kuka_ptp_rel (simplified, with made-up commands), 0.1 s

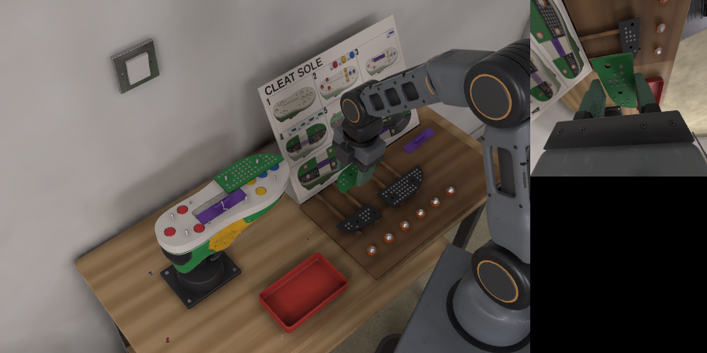R joints 23 17 121 1 42 -95, 408 -146 175, 0 1 -100, -95 33 0, 46. Torso joints 516. Camera 141 633 1118, 34 -54 -77, -85 -52 -1

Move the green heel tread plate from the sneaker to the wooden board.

PTP_REL {A1 0.17, A2 5.21, A3 -2.43, A4 0.01, A5 -2.75, A6 -0.18}
GRIP(38.2)
